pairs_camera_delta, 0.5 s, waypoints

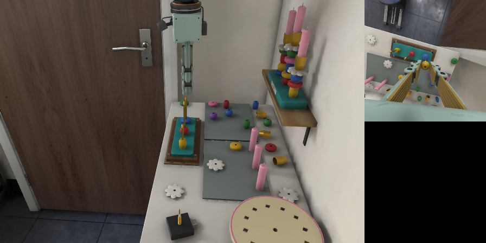R 17 -122 969, 2 84 55, -5 -54 84, 30. Base. Camera 599, -1 -84 -54

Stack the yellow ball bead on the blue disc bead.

position x=-3 y=+34 z=+22 rotation rx=-0.4 ry=-0.6 rz=+0.7 grip=-6 | base forward=+0 left=+0 turn_left=+0.0
